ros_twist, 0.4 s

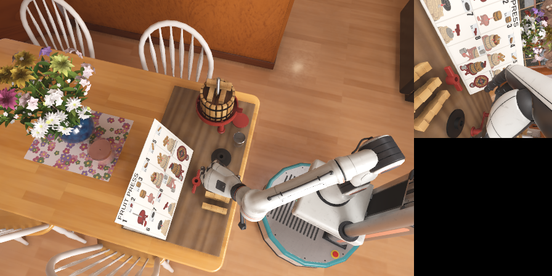R 546 246 931, 16 -59 -79, 97 24 2, 86, tips 22 -7 177, 21 140 178, 9 62 105, -14 57 94, -30 55 85. Base. Camera 429 574 2086, 19 -35 -92, -88 -47 0

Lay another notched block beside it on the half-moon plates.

twist: {linear: {x: -0.049, y: 0.082, z: -0.188}, angular: {x: -0.58, y: -0.15, z: -0.02}}
gripper: {position: 0.086}
thumb: {thumb_x: 0.000, thumb_y: 0.000, thumb_z: 0.000}
index: {index_x: 0.000, index_y: 0.000, index_z: 0.000}
middle: {middle_x: 0.000, middle_y: 0.000, middle_z: 0.000}
ring: {ring_x: 0.000, ring_y: 0.000, ring_z: 0.000}
little: {little_x: 0.000, little_y: 0.000, little_z: 0.000}
cmd_vel: {linear: {x: 0.000, y: 0.000}, angular: {z: 0.000}}
